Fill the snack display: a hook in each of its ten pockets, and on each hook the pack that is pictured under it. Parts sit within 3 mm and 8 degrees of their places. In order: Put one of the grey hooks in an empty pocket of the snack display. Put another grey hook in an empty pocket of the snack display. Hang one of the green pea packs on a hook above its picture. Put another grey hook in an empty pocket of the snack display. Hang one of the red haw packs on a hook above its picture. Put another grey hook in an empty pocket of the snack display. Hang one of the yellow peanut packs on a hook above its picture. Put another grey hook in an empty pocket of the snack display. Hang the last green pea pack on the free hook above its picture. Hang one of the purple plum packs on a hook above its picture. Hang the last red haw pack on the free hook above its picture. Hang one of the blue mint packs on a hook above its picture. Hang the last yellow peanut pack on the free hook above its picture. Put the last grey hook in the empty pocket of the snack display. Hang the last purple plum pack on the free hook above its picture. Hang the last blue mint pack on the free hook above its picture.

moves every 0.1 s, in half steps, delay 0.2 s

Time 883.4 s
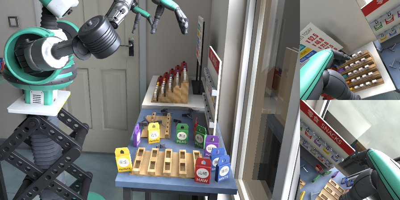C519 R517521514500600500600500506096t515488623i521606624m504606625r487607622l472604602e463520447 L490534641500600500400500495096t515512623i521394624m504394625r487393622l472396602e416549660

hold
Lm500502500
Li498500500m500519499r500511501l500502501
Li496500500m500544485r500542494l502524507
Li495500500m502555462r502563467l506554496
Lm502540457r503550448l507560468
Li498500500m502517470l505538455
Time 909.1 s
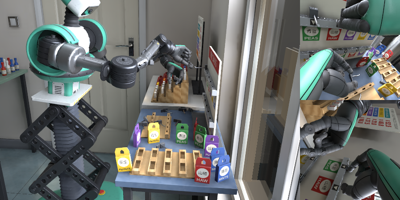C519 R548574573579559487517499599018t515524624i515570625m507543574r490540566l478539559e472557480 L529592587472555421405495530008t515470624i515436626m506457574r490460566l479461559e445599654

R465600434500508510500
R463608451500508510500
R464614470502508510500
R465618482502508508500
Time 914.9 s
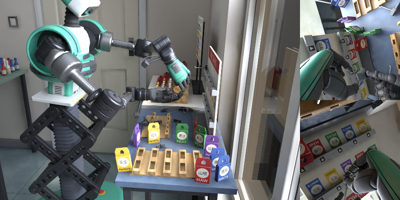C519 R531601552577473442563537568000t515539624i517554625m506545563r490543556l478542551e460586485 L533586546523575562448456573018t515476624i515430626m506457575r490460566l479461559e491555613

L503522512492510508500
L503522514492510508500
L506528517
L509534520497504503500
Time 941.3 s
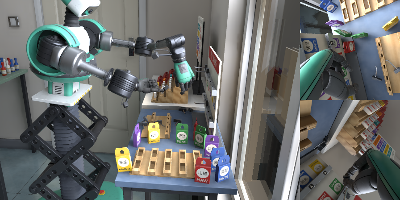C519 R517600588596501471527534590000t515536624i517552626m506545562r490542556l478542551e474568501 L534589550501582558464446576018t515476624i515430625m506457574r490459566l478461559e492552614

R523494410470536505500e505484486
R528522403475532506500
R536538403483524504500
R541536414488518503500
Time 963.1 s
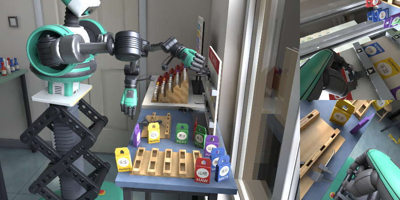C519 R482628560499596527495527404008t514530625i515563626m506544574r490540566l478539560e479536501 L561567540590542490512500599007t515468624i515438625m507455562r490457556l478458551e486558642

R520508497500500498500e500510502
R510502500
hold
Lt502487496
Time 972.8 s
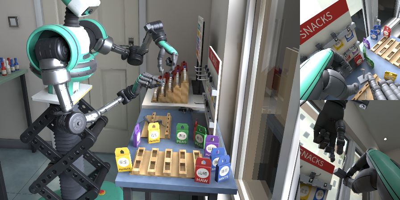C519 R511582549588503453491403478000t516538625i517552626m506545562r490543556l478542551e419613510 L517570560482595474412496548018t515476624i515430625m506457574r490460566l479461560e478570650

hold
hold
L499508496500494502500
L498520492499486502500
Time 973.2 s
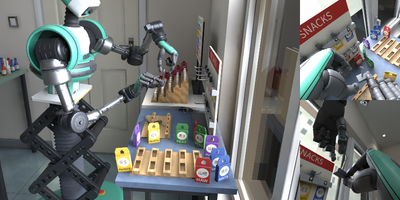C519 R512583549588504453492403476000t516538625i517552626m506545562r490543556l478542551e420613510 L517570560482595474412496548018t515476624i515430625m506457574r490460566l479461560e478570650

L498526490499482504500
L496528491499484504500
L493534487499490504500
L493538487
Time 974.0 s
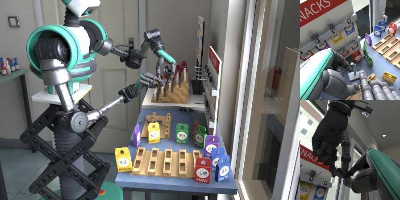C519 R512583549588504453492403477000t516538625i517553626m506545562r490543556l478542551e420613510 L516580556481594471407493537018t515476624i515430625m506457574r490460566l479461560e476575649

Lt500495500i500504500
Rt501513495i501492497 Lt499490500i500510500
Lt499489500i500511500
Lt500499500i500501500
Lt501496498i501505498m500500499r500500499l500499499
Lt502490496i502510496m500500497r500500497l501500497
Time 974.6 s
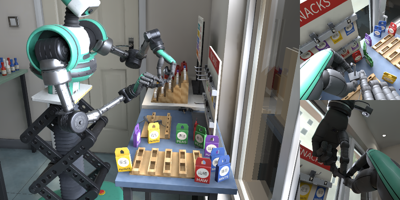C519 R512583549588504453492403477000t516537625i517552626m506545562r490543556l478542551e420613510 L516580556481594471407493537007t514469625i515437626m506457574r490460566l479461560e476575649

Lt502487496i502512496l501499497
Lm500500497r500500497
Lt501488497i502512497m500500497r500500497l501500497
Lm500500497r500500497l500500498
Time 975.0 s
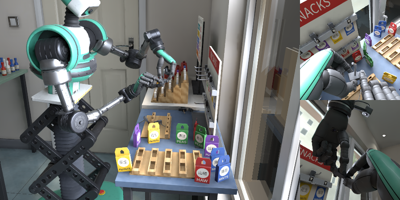C519 R512583549588504453492403476000t516537625i517552626m506545562r490543556l478542551e420613510 L516580556481594471407493537006t515468624i516438625m506457571r490460563l479460557e476575649

Li501512496m500500497r500500497l500500498
Lm500500497r500499497l500500498
hold
Rt501510497i501495498 Lm500500497r500499498l500499498
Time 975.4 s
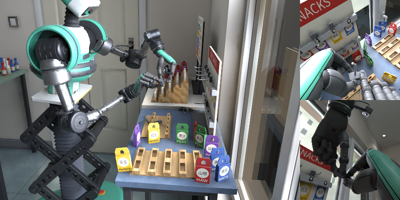C519 R512583549588504453492403476000t516537625i517552626m506545562r490543556l478542551e420613510 L516580556481594471407493537006t515468624i516438625m506456568r490460560l479460554e476575649

Rt500503499i500498500
Rt500499500i500501500
Rt500499500i500502501 Lm500499498r500499499l500499499
Rt500499500
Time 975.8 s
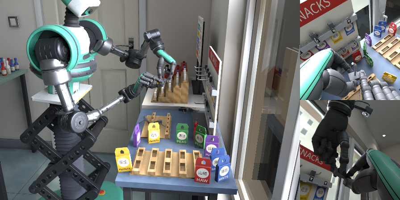C519 R512583549588504453492403476000t516536625i517552626m506545562r490543556l478542551e420613510 L516580556481594471407493537006t515468624i515438625m506456564r490459558l478459552e476575649

Rt500499500i499503501
Rt500495499i499507500m500499502r500499501l500499501 Lr499499499
Rt500493499i498514500m500499506r500500503l500500503
Rt500496500i499510500m500499505r500498506l501498505
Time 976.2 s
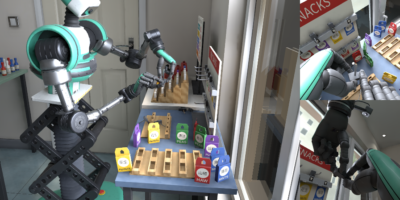C519 R512583549588504453492403477001t516534625i516554626m506545562r490543556l478542551e420613510 L516580556481594471407493537006t515468624i515438625m506455563r490458557l478459551e476575649

Rt499500500i500503499m500500507r500499503l501499503
R498498500t499503500m500500505r500497504l501498504
R489498505t500503500m500500505r500498503
R480496509i500499500m500500502r500499503
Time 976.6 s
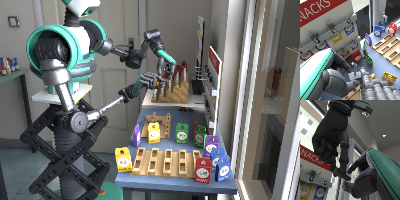C519 R512583549588504453492403477009t515530624i516563626m506544570r490541561l478540556e420613510 L516580556481594471407493537006t515468624i515438625m506455563r490458556l478459551e476575649

R474488513m500500502r500500502l500500502
R474476511498500500500
R489456499498498500500r500501501
R508438484496494499500r500501501
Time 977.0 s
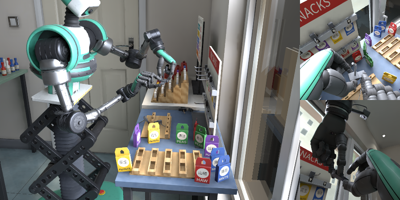C519 R507580552588504453492403477006t515532624i516562625m506544574r490539565l478539559e418613510 L516580556481594471407493537006t515468624i515438625m506455563r490458556l478459551e476575649

R526422471493490498500e520496464
R534412463489484499500e527494452
R545404456485476498500e530490437
R551402448481470497500e528484421 L500498500501502498500
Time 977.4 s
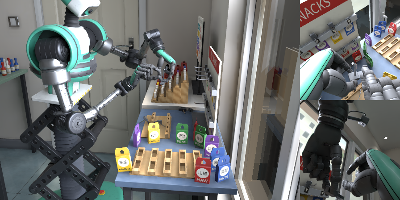C519 R511566547591502459493402481006t515532624i516562625m506544574r490540566l478539560e421612504 L516580556481594471407493537006t515468624i515438625m506455563r490458556l478459551e476575649

R557414441476464496500e528474398 L501484498504510491500
R563438437474458494500e524460379 L503470495506520482500
R564478435472454495500e513444361 L504458491508530473500
R563514437470454495500e504428357 L507454486511536469500
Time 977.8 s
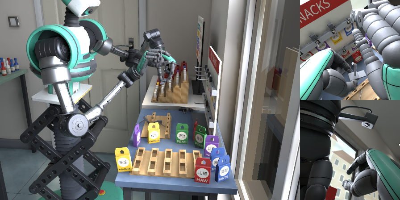C519 R521550538597496478494400493006t515532624i516562625m506544574r490540566l478539560e426608486 L516578556484595473409496541006t515468624i515438625m506455563r490458556l478459551e477573649

R554542443470452495500e500416366 L510454483512540466500
R548556453470452497500e505408387 L514456482512542464500
R540560461467454502500 L516458482512540464500
R533560467465460509500 L518460479513538462500
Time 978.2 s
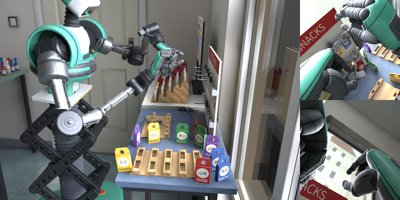C519 R533553528599491511490401511006t515532624i516562625m506544574r490540566l478539560e427592460 L519569554500599483423511563006t515468624i515438625m506455563r490458556l478459551e481568647

R528556472462468520500 L517462477515536461500
R525552477458476529500 L519462477517534459500
R522548480455482534500 L521462476517534459500
R521548485455484534500 L523464476517534459500
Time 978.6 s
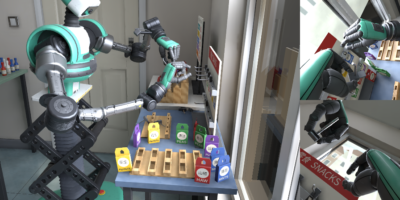C519 R540565522593506536493406533006t515532624i516562625m506544574r490540566l478539560e429575448 L523561550523597490447521582006t515468624i515438625m506455563r490458556l478459551e484563644

R519548487455482534500 L528466472519532458500
R518548489455484536500 L532468470521530458500
R516546490456490538500 L540472463521528458500
R515546492458496537500 L545476458520528456500
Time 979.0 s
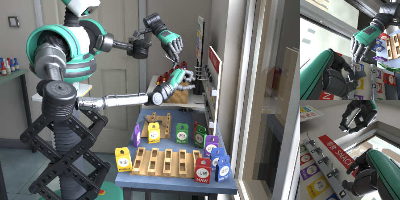C519 R544578519582543539509424564006t515532624i516562625m506544574r490540566l478539560e433560442 L531553544551586494477520595006t515468624i515438625m506455563r490458556l478459551e487558640

R515546492462512536500 L554486452520526456500
R512548497465528533500 L563502445519524458500
R509550504467536533500 L565530439518522463500t500488496
R509552504467536533500 L565556437515520468500
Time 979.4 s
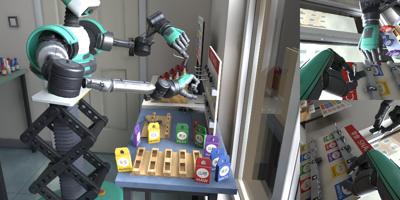C519 R547589516570569518531448579005t515532624i516562625m506544574r490540566l478539560e440544443 L542549534573568494499510600006t515468624i515438625m506455563r490458556l478459551e490554633

R509552504467536533500 L560570442511514477500
R507554504467536533500e567438556 L554572452506510484500
R505554505466534531500 L546558468
R503552505470532528500 L535540485
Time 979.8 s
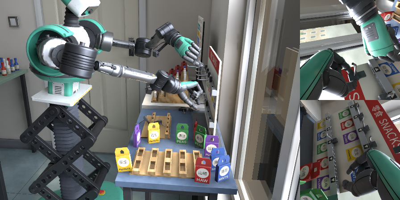C519 R548598515555583490557471577005t515532624i516562625m506544574r490540566l478539560e452533451 L554559523582556492510500600006t514468624i515438625m506455563r490458556l478459551e491557624

R500552508477524522500 L522520497
R499548506485516516500 L506508501500500500500
R499540504492508508500
R499528502
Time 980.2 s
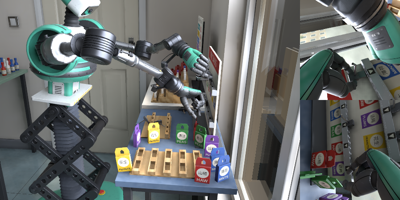C519 R548610515534587464575498566005t515532624i516562625m506544574r490540566l478539560e462529462 L560566520583554491511500599006t514468624i515438625m506455563r490458556l478459551e490558621

R499516502
hold
L500500500
hold
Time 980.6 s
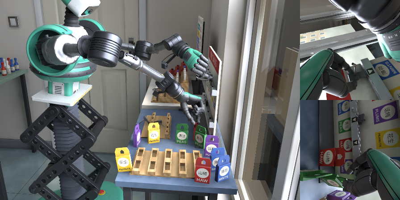C519 R548614515533587462576500565005t515532624i516562625m506544574r490540566l478539560e464531463 L560566520584554491511499599006t514468624i515438625m506455563r490458556l478459551e490558621

hold
R500502498
R501506496 L504500499498500500500
R501510496 L506500499
R501510496 L506500499499498502500
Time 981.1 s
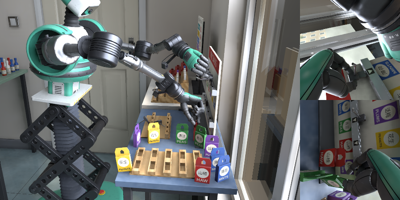C519 R548615515533587462576500565005t515532624i516562625m506544574r490540566l478539560e464532463 L561567520583554491511500599006t514468624i515438625m506455563r490458556l478459551e490558621

R503508495 L503498497499498502500
R505508495 L504498499
R503510495 L506500499498500500500
R503510497 L506500501498500500500
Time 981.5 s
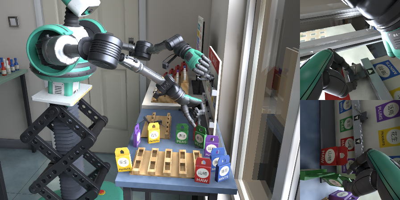C519 R549617514533587462576500565005t515532624i516562625m506544574r490540566l478539560e464533463 L562567520583555491510501599006t514468624i515438625m506455563r490458556l478459551e490558620

R503510497
R503510497e499516496 L500500500
R503510495e496518493 L500502500
R503508495 L502504500t502488496
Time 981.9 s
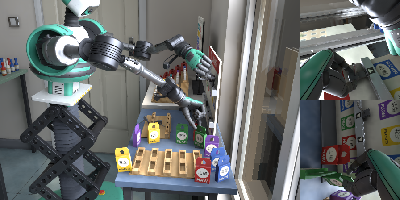C519 R550619513533587462576500565005t515532624i516562625m506544574r490540566l478539560e464535463 L563567520583556491510502599006t514468624i515438625m506455563r490458556l478459551e490558620

L502506500
R500500500 L498510500
L498512500
L498512500
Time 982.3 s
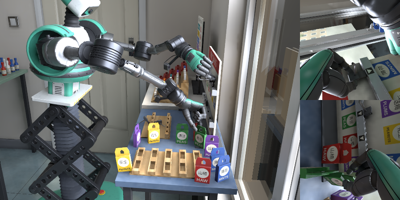C519 R550620513533587462576500565005t515532624i516562625m506544574r490540566l478539560e464537463 L563568520583556491510502599006t515468624i515438625m506455563r490458556l478459551e490559620

L500516500
L502512500
L500512500
L498510499
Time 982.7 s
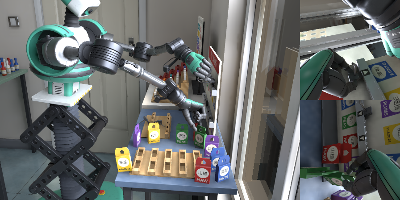C519 R550621513533587462576500565005t515532624i516562625m506544574r490540566l478539560e464537463 L563571520583556491510502599006t515468624i515438625m506455563r490458556l478459551e490560620

L498510500
L500506500
hold
hold
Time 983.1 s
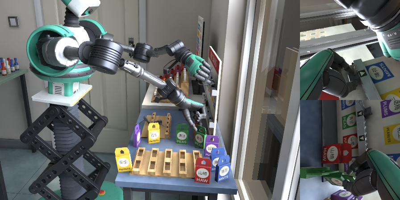C519 R550620513533587462576500565005t515532624i516562625m506544574r490540566l478539560e464537463 L563573520583555491510502599006t515468623i515438625m506455563r490458556l478459551e490561620

Li502510497
Rt500505500i500495500 Lt501494499i501505499
Lt500501500i499500500
Rt500505500i501495500 Li500499500
Rt500505500i501495500 Lt500502500i500499500
Rt500504500i501495500 Lt500502500i500498500
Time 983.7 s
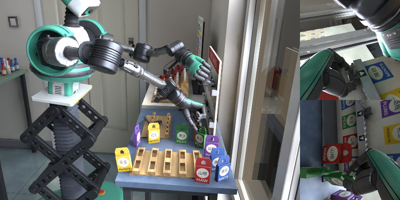C519 R550620513533587462576500565000t515536624i516557626m506544574r490540566l478539560e464537463 L563573520583556491510502599008t514469624i515437625m506455563r490458556l478459551e490561620

Rt499505500i500495500 Lt500503500i500497500
Rt500503499i500497499 Lt501509500i500491500m500500502r500502503l500501503
Rt501507497i501493497m500500497r500500498l500500498 Lt501515500i500486500m500501506r500502506
Rr500500497l501500497 Lt501518500i500482500r500502506l501503504
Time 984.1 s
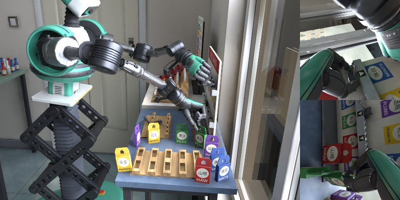C519 R550620513533587462576500565000t515539625i516554626m506544574r490540566l478539560e464537463 L563573520583556491510502599013t514472624i515434625m506455563r490458556l478459551e490561620

Rt501509497i501492497m500500497r500500497 Lt500514500m500500506r500500503l501501504
Rm500500497r500500497l501501497 Li500493500m500500506r500500502l501501504
Rm500500497r500500497 Lr500500502l500499503
Rt501508498m500500497r500500497l500500498 Lm500500503l500500502
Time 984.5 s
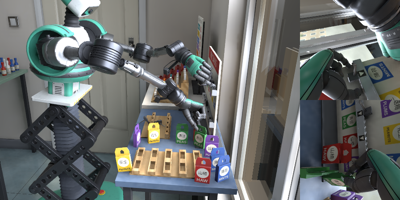C519 R550621513533587462576500565000t515540624i516553625m506544571r490540563l479539557e464537463 L563573520583556491510502599040t515491624i515415625m506456570r490460562l479461557e490561620

Rm500500497r500500497l500500498 Lr500500502
Lr500500502
Rm500500497r500501498l500501498
R500492500
R500482500
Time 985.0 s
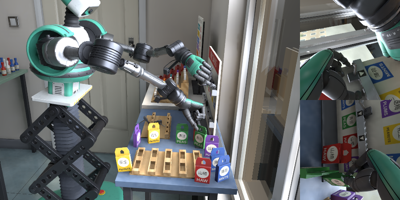C519 R550620513533587462576500565000t515541624i516554625m506544566r490540559l479540553e464537463 L563573520583556491510502599043t515493624i515414625m506456574r490460566l478461559e490561620

R498466500498498499500m500501499r500502499l500501500
R495454503492496500500
R487446507485490499500 L492488500
R475440516479486499500 L482472502502502501500
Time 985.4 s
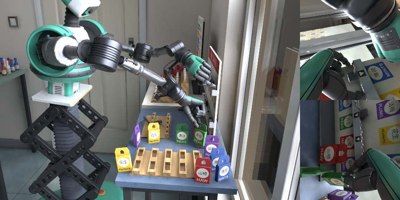C519 R550615513534586461575501566000t515541624i516554625m506545564r490542557l478541552e463533462 L563573520583556491510502599043t515493624i515414625m506456574r490460566l478461559e490561620

R459438527473484498500 L467450508512508505500
R443438537467480498500e495442514 L452434514523516511500e505472505
R430442544462476497500e497438521 L440426517534522514500e513428501
R421444548458474496500e501440529 L433428519539526517500e513412495
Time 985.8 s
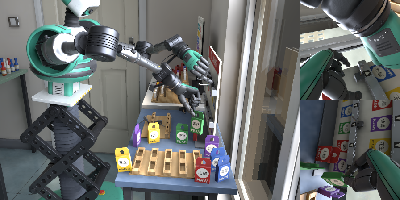C519 R543602517540577451567512573000t515541624i516554625m506545564r490543557l478541552e462524463 L557565521580559490516495599043t515493624i515414625m506456574r490460566l478461559e491557621

R419448555455474495500e506442542 L433428523543528516500e509408487
R420452559453472495500e511444553 L431436521544530518500
R425454562453472495500e514446567 L433440523546530520500
R429454565453474495500e515446579 L432444525546530520500
